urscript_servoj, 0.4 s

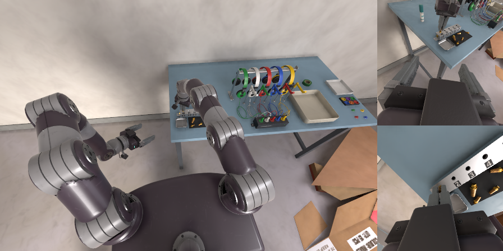R joints -10 77 2 49 -1 43 44, 636 -92 64, 14 1 -99, -55 -83 -9, 7. L joints 22 41 35 109 -70 -65 -8, 444 138 148, 56 -69 -45, -79 -62 -3, 94. Torso joints 776. Camera 12 -11 838, 53 -10 -84, -18 -98 0
servoj([-0.1698, 1.3499, 0.0426, 0.8532, -0.0134, 0.7507, 0.7649]) # right
rq_move(235) # right
servoj([0.3817, 0.7238, 0.6060, 1.9081, -1.2267, -1.1372, -0.1345]) # left
rq_move(0) # left
set_torso([0.776])

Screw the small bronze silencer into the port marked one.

servoj([-0.1651, 1.3436, 0.0565, 0.8492, 0.0027, 0.7445, 1.7017]) # right
rq_move(255) # right
